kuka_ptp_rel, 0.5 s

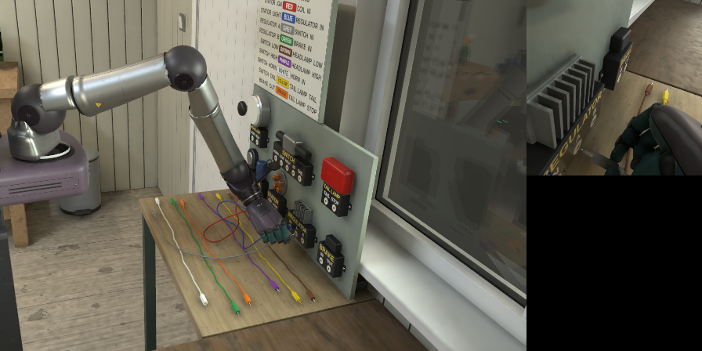R joints 32 70 26 89 67 -52 -6, 615 -227 38, 43 -5 -90, -7 -100 2, 0, tips 17 35 107, 19 55 109, 7 45 63, -10 43 56, -22 42 51. Torso joints 755. Base. Camera -85 -1220 742, 49 78 -39, 86 -50 7

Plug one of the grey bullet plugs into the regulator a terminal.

PTP_REL {A1 -0.22, A2 0.01, A3 0.18, A4 -1.03, A5 0.92, A6 0.10, A7 -1.22}
GRIP(0.0)
SET_thumb({thumb_x 0.3, thumb_y 3.2, thumb_z -1.8})
SET_index({index_x 1.1, index_y -2.5, index_z -1.6})
